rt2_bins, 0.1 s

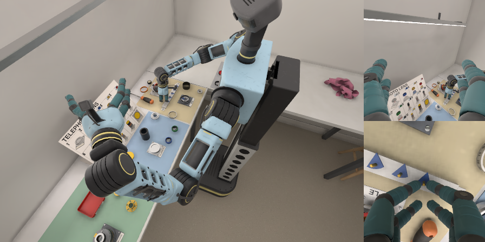R 476 -74 30, 0 0 -100, -37 93 0, 7, tips 19 -13 131, 19 11 131, -19 12 130, -19 -11 130. L 378 412 603, 69 -72 -7, -72 -69 6, 112, tips 19 66 131, 19 -66 131, -19 -66 131, -19 66 131. Base. Camera 70 616 937, 21 -52 -83, -93 -37 0

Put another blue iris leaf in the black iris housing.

0 128 128 128 128 128 128 249 128 127 128 128 130 128 128 130 128 128 127 128 128 128 128 128 128 128 0 128 128 128 128 128 128 128 128 128 128 128 128 128 128 128
